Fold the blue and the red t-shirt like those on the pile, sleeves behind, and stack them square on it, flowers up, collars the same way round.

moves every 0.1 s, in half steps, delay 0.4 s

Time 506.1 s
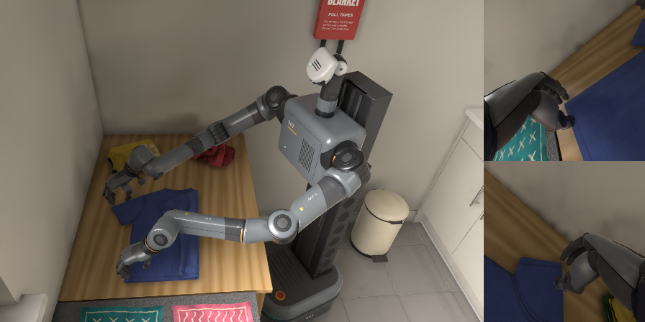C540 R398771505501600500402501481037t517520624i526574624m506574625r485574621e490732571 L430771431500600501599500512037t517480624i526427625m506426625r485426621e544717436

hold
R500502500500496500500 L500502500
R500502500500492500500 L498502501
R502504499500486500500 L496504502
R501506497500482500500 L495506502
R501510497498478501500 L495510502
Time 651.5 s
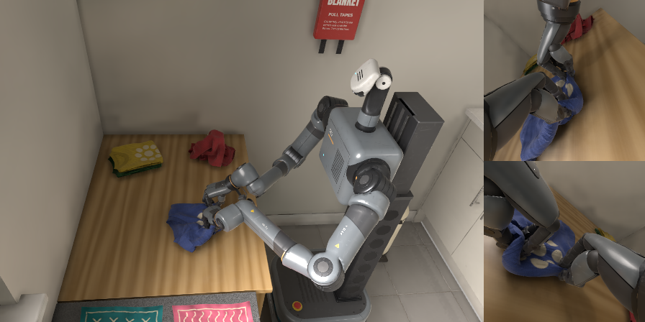C540 R489778508491600502400491504003t512534623i524551625m506557625r487553622e574759573 L491778485495599509550510414002t516462624i524444626m506443626r487448621e573723403

R506500499i500501500 Li500499500m500499500
R506498499t500501500m500499500 L503498497t500499500i500501500
R506500499t500501500i500497501m500499500 L504500494
R505500498 L504500494
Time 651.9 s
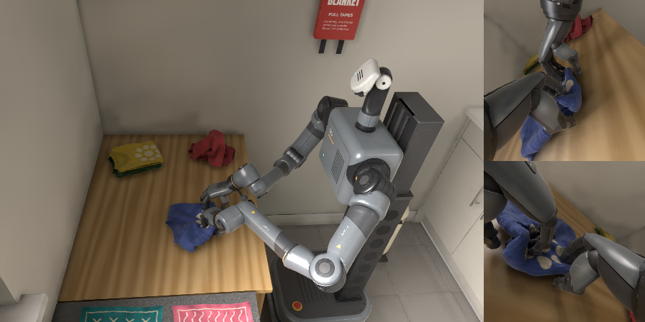C540 R490779508491600502400491504044t517517623i526578624m506576624r485575621e575759573 L492779484495599509550510414043t517483623i526424625m506424625r485425621e574723402

hold
hold
hold
hold
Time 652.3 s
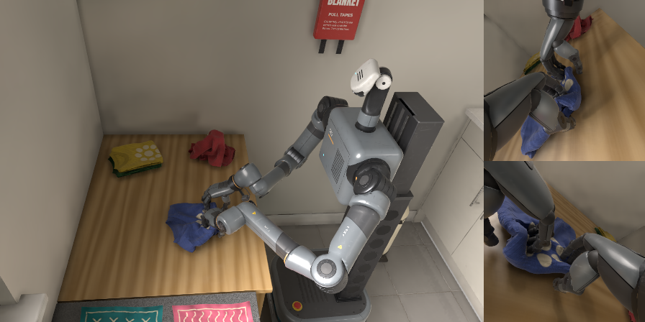C540 R492779508491600502400491504043t517517623i526576625m506576624r485576621e576759573 L493779482495599509550510414043t517483623i526424625m506424625r485424621e575722401

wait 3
R503492501 L502492499
R505482502 L503482497
R508472503 L503472492
R510462502 L503464488
R508458503500498500500 L503460483499498498500
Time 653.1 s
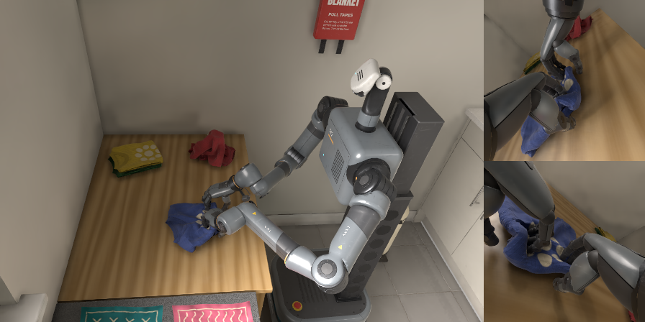C540 R492778508491600502400491504042t517517623i526576625m506576624r485576621e576759573 L493778482495599509550510414042t517483623i526424625m506424625r485424621e575722401

R504458505502496499500 L503458483499496498500
R501460508501492497500e483492506 L502460479499492498500
R499464512500488496500 L497462475497488497500
R493466519498486496500 L491466471497484497500
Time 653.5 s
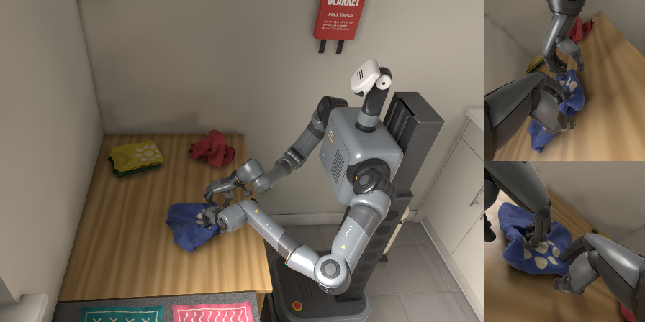C540 R494772509491600501400491504042t517517623i526576625m506576624r485576621e576759573 L494772480495599509551510414042t517483623i526424625m506424625r485424621e576720399

R491466524498486496500 L487468471497484497500e503474488
R487468530500486496500 L482470466497484497500
R486470537501486497500 L480470465497484497500
R482472543499486498500 L474472461497484497500
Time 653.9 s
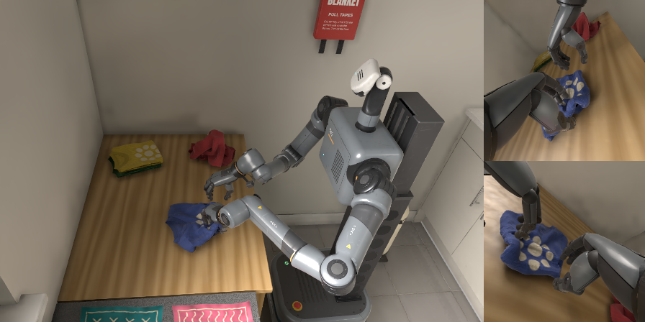C540 R494763511493600501400493497042t517517623i526576625m506576624r485576621e573758574 L494763475496600507557508418042t517483623i526424625m506424625r485424621e578715395

R480474548498486496500 L470476459497484497500
R476476553500486496500 L466478454497484497500
R473480556500486496500 L463480453497484497500
R474484554498488496500 L465486457495486498500
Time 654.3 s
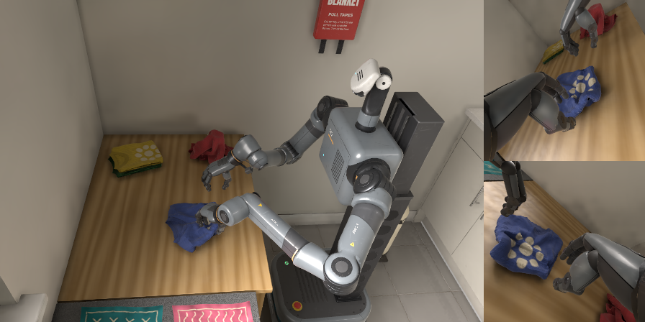C540 R491757518495600501401496486042t517517623i526576625m506576624r485576621e571757577 L490757467497600504567505426042t517483623i526424625m506424625r485424621e579710393

R475488551499490498500 L469488461496490500500
R481494540500492500500 L475492470497492499500
R486496526500494500500 L483496477499494498500
R492498512 L492498488500496500500
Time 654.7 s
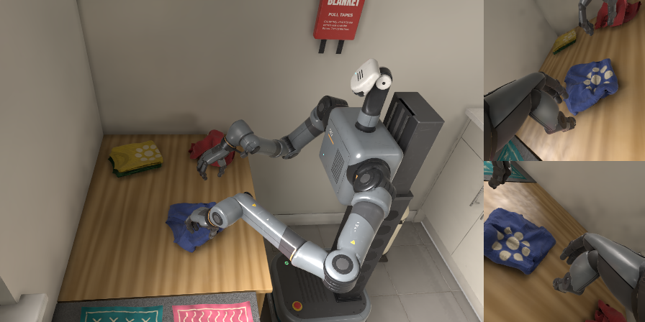C540 R486752529499600500403499476042t517517623i526576625m506576624r485576621e568754583 L482752457499600502575502434042t517483623i526424625m506424625r485424621e577707393

hold
hold
L500500500
R499500498t500502500i500497500m500498500r500498500
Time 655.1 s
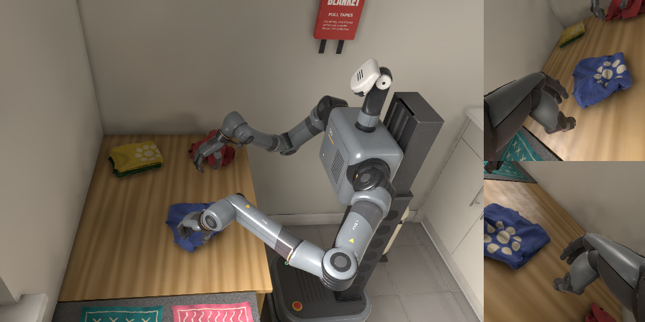C540 R482751537500600499405499470042t517517623i526576625m506576624r485576621e567753587 L478751451500600500579500438042t517483623i526424625m506424625r485424621e576706394

R492500493t500503500m500499500r500497500 L497500503500496500500
R484502485501502497500t501513498i499492498m500496499 L494500505500492500500
R474502477t500503500i500499500m500498500 L493502508500488500500
R464504470500504500500t500508499i500495499m500497500 L489504509500482500500
R459506464500504500500t499496501i500503501m500500501 L488506512500478500500
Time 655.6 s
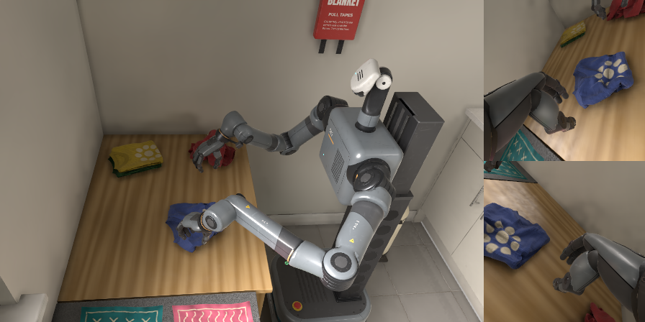C540 R481750537500600500405499470041t517518623i526575625m506576624r485575621e567752587 L478751451500600500579500439042t517483623i526424625m506424625r485424621e576706394

R458510462499504498500 L487508515498476501500
R458512462499504498500 L487512515498476501500
R459516464502506499500i500501500 L488516512500476500500
R460518465502506499500 L489518509500474500500
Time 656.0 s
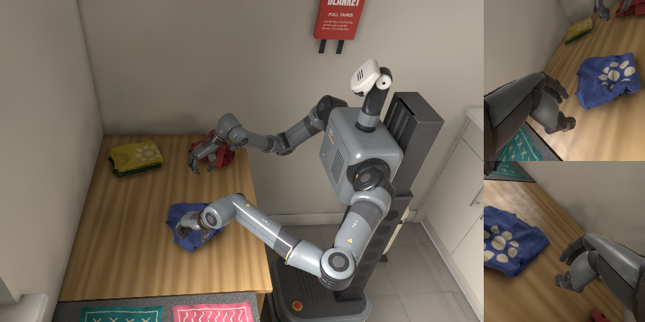C540 R476751532501600500404501472030t517525623i526570624m506572624r485573621e562751583 L476751452500600500585500447042t517483623i526424625m506424625r485424621e575707395

R465520467499504498500 L490520511500474500500
R469520470500504500500 L490522511500474500500
R472524473500506500500 L492524510498474501500
R474526477500506500500 L493524510498476501500
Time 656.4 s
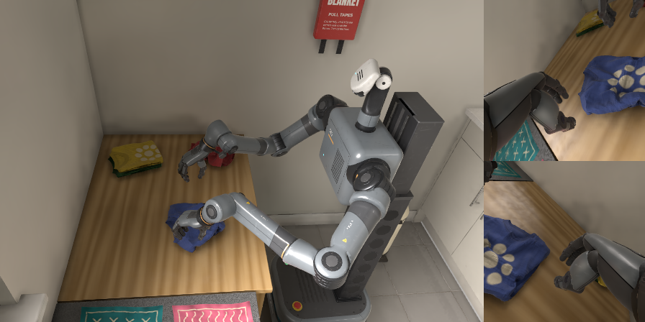C540 R467754524502600501403503475034t517522623i526572625m506573625r485573621e554747576 L473754455500600500593500463042t517483623i526424625m506424625r485424621e572710397

R477526478499504498500 L495526509500476500500
R478528481499504498500 L494528507500476500500
R482528484500504500500 L496528506500476500500
R485530487500504500500 L496528506501480502500
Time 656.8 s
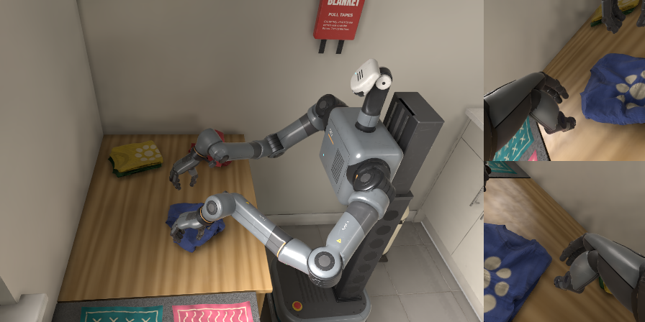C540 R460759517504600501402504479034t517522623i526572625m506573625r485573621e550744570 L471758458500600500598500482042t517483623i526424625m506424625r485424621e570715401

R489532490500504500500 L498532505498486501500e495512513
R491538491 L499538507
R492542493 L500542504500498500500
R495544494 L502544504
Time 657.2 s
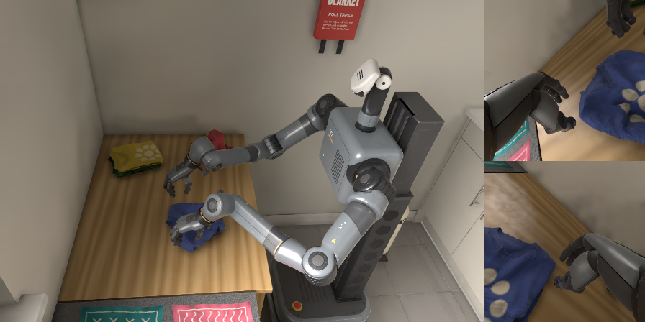C540 R455765513505600501402505482034t517522623i526572625m506573625r485573621e548743566 L469764459500600500600500501042t517483623i526424625m506424625r485424621e568719405

R496540495 L499540503
R498530496 L501532502
R500522500 L501522502
R501512502 L501510502
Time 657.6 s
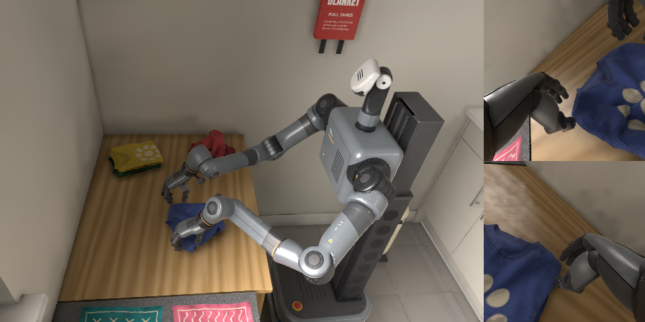C540 R453773511506600501401506484034t517522623i526572625m506573625r485573621e548742564 L469773461500600500600500507042t517483623i526424625m506424625r485424621e567723408

hold
hold
hold
hold
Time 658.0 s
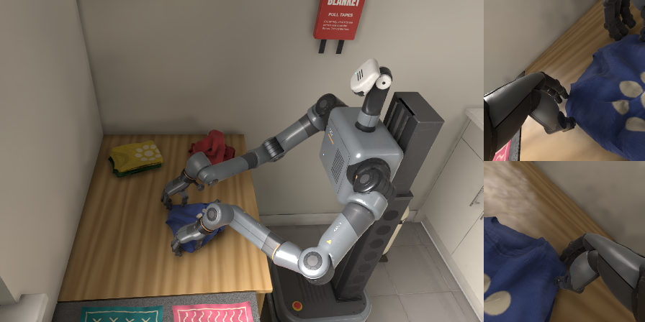C540 R452780510505600501401505484034t517522623i526572625m506573625r485573621e549743563 L469780461500600500600500507042t517483623i526424625m506424625r485424621e568726409

hold
L499500498
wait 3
R500502500e495496509 L498500505
Re492494512 L496502511
R502502499 L497502512
R501502497 L497502512
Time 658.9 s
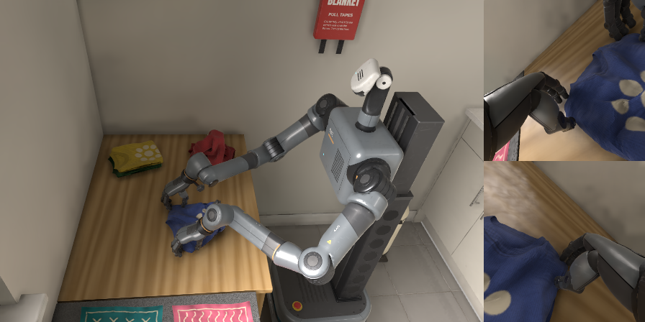C540 R452780510505600501401505484034t517521623i526572625m506573625r485573621e549743563 L469780461500600500600500507042t517483623i526424625m506424625r485424621e568726409

hold
R501502497 L501500502
Rt501499501
hold
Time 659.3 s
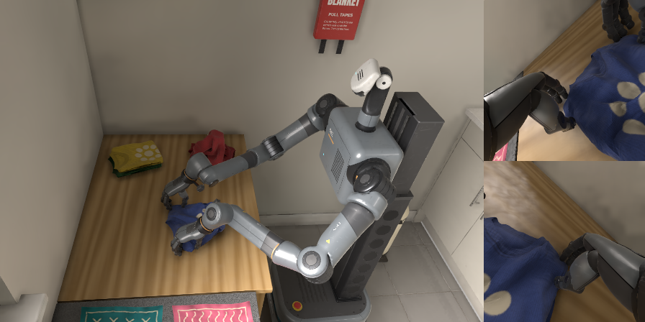C540 R452780510505600501401505484034t517521623i526572625m506573625r485573621e548743564 L469780462500600500600500507042t517483623i526424625m506424625r485424621e567726411

hold
Rt501500500i500501501
Rt500506500i500496501m500495500r500496500 Lt500496500i500504500m500505500r500504500
Rt500507499i500495500 Li500505500r500505500
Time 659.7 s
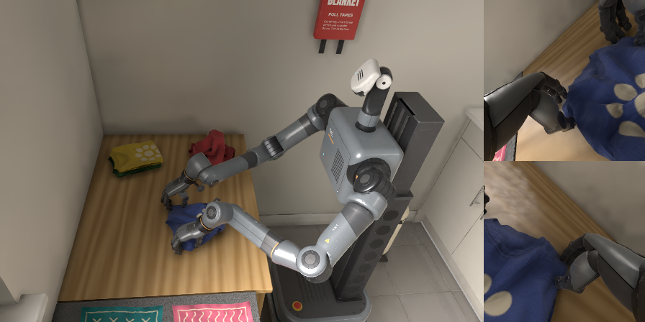C540 R452780509505600501401505484035t517521624i526572625m506573625r485573621e548743564 L469780463500600500600500507042t517483623i526424625m506424625r485424621e567727411

Ri499493500m500494500r500496500 Lt500496500m500506500
Rt500506499i499492499m500494499r500496500 Lt500496500i500505500m500506500r500505500
Rm500494500r500496500 Li500505500m500506500r500505500
Ri499493500m500495500r500496500 Lt500497500m500506500
R498502501t500504500m500495500r500496500 L498500501t500496500i500505500m500506500r500505500
Ri499494500m500495500r500496500 Li500505500m500506500r500505500
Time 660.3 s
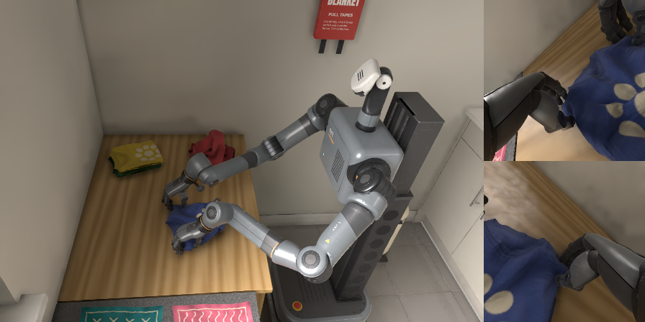C540 R452780509505600501401505484025t517526624i525568625m506568625r485569621e548743564 L469780463500600500600500507034t517479623i526428625m506429625r485428621e567727411

Rt500505500i499493499m500495500r500496500 Lt500496500i500505500m500506500
Rt500505500i499492499m500495500r500496500 Lt500496500i500505500m500506500r500505500
Rt501506500m500494500r500496500 Lt500496500i500505500m500506500r500505500
Rt501507500i499494500m500494500r500496500 Lt500495500i500505500m500506499
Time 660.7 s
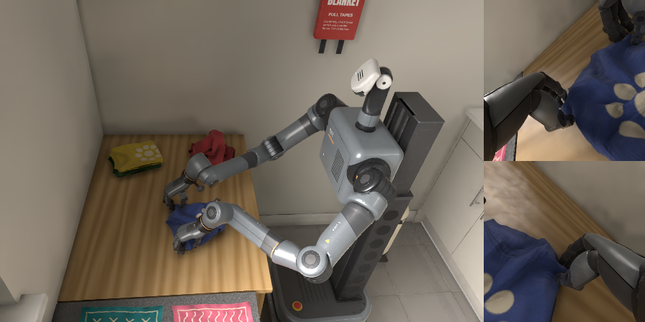C540 R452780509505600501401505484016t516528624i525561625m506561625r486564621e548742564 L468780463500600500600500507025t517476623i525433625m506436625r486434621e567727411

Rt501506499i499494499m500494499r500495500 Lt500495500i499506500m500506499r500505500
Rt501503499i499493498m500493499r500495500 Lt500495500i499506500m500506500r500505500
Rt502514496i499492497m500496498r501493500 Lt500494500i499506500m500505500r500505500
Rt503527490i499486494m500494496r501492500 Lt500494500i499507500m500506500r500505500
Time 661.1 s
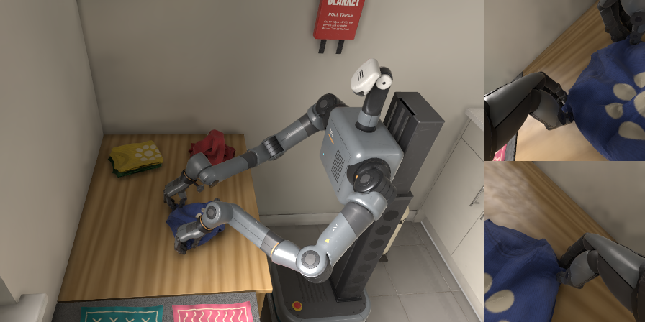C540 R452780509505600501401505484008t516531624i524555625m506556625r486560621e548742564 L468780463500600500600500507015t517472624i525439625m506443625r486440621e567727411

Rt505538483i498480490m500491494 Lt500493500i499507499m500504499r500505500
Rt505537483 Lt500492499r500505500
Lt500492498i500506498m500504498r500504500
L500502500t502479493i499513495m500508496r500503500
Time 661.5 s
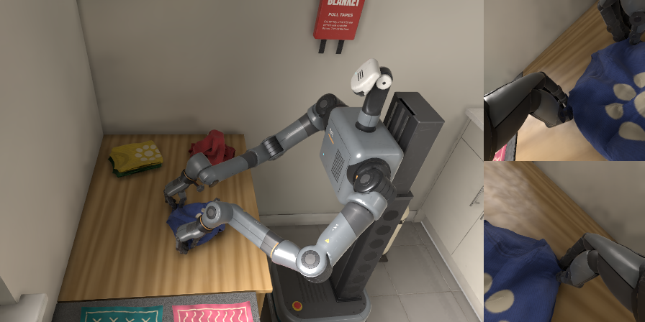C540 R452780509505600501401505484003t516531624i524551625m506551625r487554621e548742564 L468780463500600500600500507005t517468624i524445625m506449625r487445621e567727411

Ri498479490 Lt504468486i498519491m500511494
Lt505463482i498523489m500513493
Rm500489494
hold
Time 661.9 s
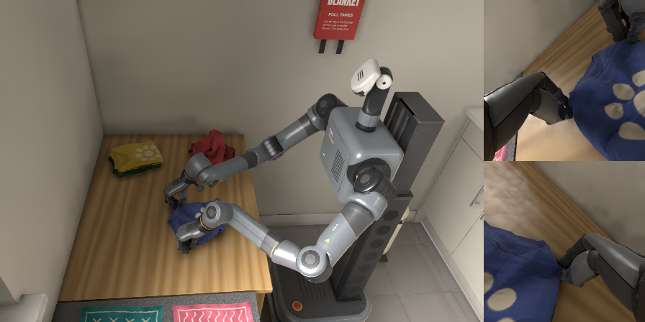C540 R452780509505600501401505484000t515536623i524552625m506552625r487548621e548742564 L468780463500600500600500507001t517467625i524448625m506450626r487451621e567727411

hold
hold
R499502498
R497502499
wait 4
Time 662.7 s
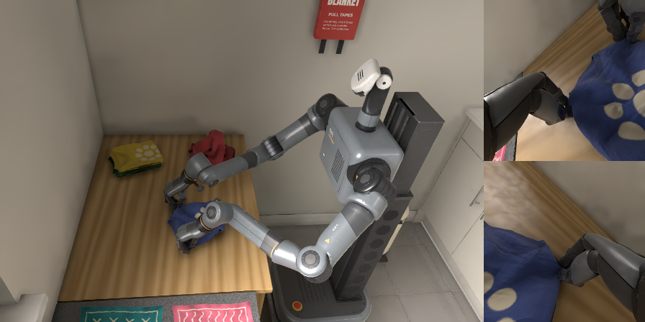C540 R452780509505600501401505484000t515536623i524551625m506552625r487547621e548742564 L468780464500600500600500507000t517465624i524449625m506450626r487453621e567727411

R498504501
hold
R497502499
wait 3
R506494504499502503500 L493492499501502502500
R513484505500504504500 L487482495500504504500
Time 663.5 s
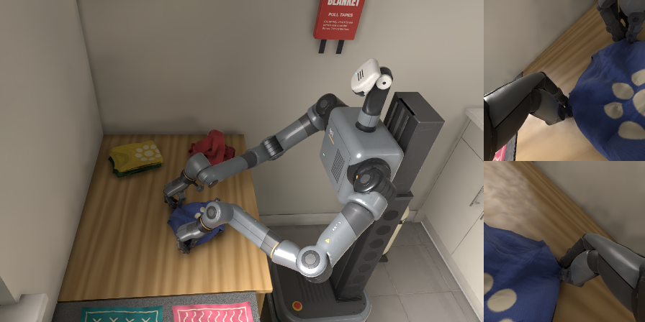C540 R452780509505600501401505484000t515536623i524551625m506552625r487547621e547742564 L468780464500600500600500507000t517465624i524449625m506450626r487453621e567727411

R521472508501508506500 L480470494500506504500
R528460509500510509500 L473460495500508504500
R528452509499510512500 L471450494499510507500e486472493
R526444508499512512500 L470444492500510509500
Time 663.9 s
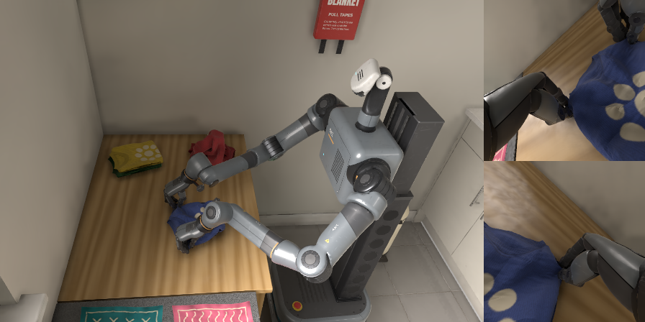C540 R452779509504600500401504485000t515536623i524551625m506552625r487547621e548743564 L467779463499600500600501506000t517465624i524449625m506450626r487453621e567726411

R519440507501510513500t507534484 L477442493500510509500
R511438504501506513500 L484438494500508511500
R501440502500500513500 L489436496500504513500
R495436502500496515500m500488494e489490514 L494436496499500516500
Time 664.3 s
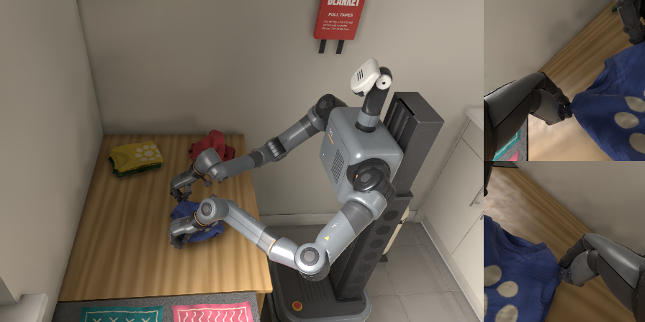C540 R458770511496600500400496492000t514536623i524551625m506552625r487547621e552746568 L462770462495600500600505500000t517465624i524449625m506450626r487453621e564722410

R491436504500492515500 L495436498499498516500
R488434508500492515500 L496436500500498513500
R486434508500494515500 L496434502500500513500
R484434509500494515500i498478490 L498434501499500516500e503480488
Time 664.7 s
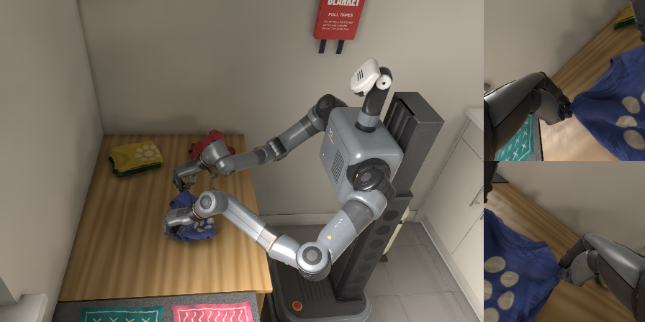C540 R459757512486599500401486495000t514537623i524552625m506553625r487547621e553747569 L458756460486599500599514495000t517465624i524449625m506450626r487453621e564718408

R483434510500492515500 L497434497499498516500
R482432508500492515500 L495434498500498515500
R482436508500494513500t507534484 L493436499500498513500
R481438506500496513500 L492438497497496512500
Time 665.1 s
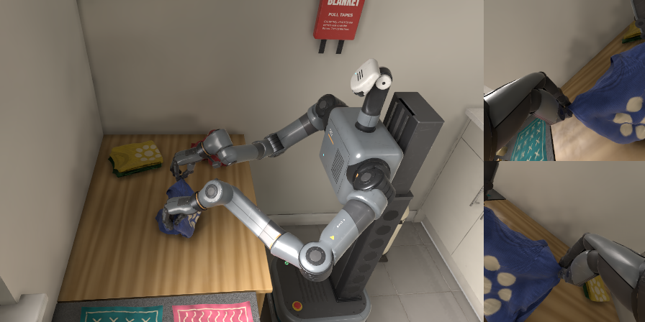C540 R456742514474597499404475490000t515537623i524552625m506553625r487547621e550744572 L457742460475597499597525496000t517465624i524449625m506450626r487453621e565715405

R480438505500496513500 L488438499500496513500
R477438504500496513500m500487494 L487440500500496513500
R476440504500496513500 L484440499499496512500e488480503
R474438505500496513500 L482440499499496512500e486478504
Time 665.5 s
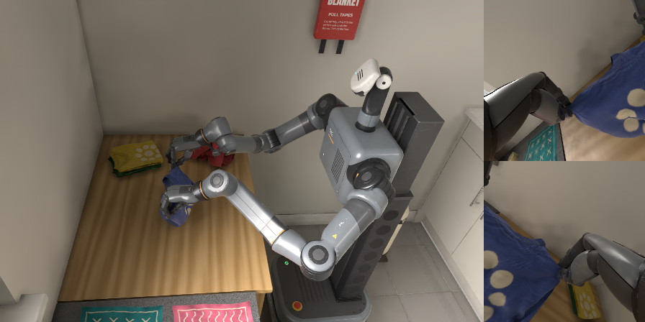C540 R452728515464593497408464485000t514537623i524551625m506553625r487547621e547740574 L455728460464593498593536497000t517464624i524448625m506450626r487453621e565711404

R474438505499496512500i498478489m500487493 L482438499500496513500e485480507
R474440505497498512500 L482438499500496513500
R476440504498498514500 L482438499497496512500
R476438504500496513500 L480440500497498512500
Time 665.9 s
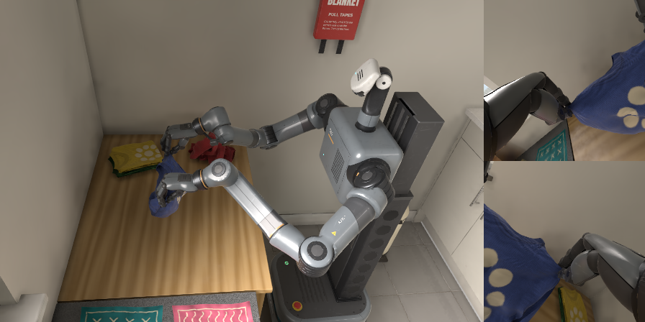C540 R446714516455589496412455483000t515537623i524551625m506553626r487547621e542736574 L452714460456589496590544500000t517464624i524449625m506450626r487453621e562708404

R476436504500498513500 L479440498500498513500
R475440503498500514500e481468502 L479438498500500513500
R477438502498500514500 L479438497498500514500
R477440504500500513500 L479440498498500514500
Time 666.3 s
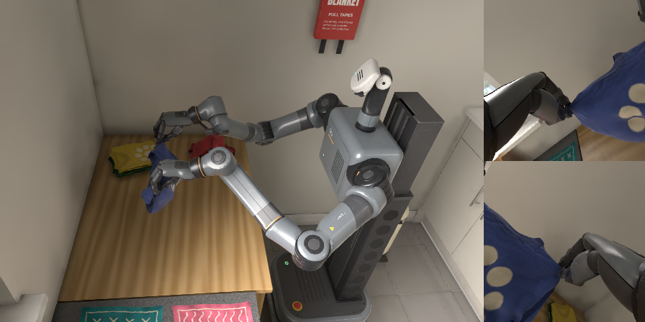C540 R440701516448585493417447481000t515537623i524552625m506553626r487547621e538730573 L447700460447585493585553502000t517464624i524449625m506450626r487453621e559704406

R477438504500500513500 L477438497498500514500
R477440504497500512500 L477440497500500513500e487474510
R479446503497500512500 L479446497499500512500
R483452501499500512500 L481452498498500510500
